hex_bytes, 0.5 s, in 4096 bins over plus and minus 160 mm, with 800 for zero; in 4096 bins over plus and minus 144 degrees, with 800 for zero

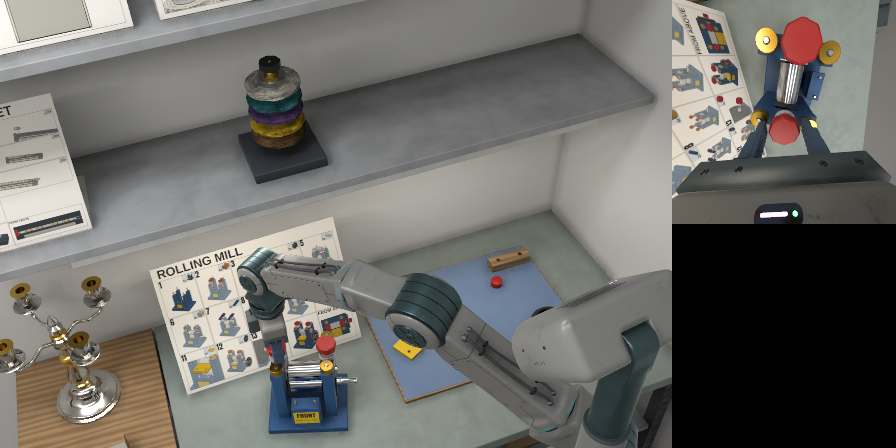R -202 1221 955, 0 100 0, 26 0 -97, 49. Base. Camera 1417, -4 68 73, 100 6 0

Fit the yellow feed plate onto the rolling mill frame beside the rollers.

80B8037238007FC7FD95E800800800
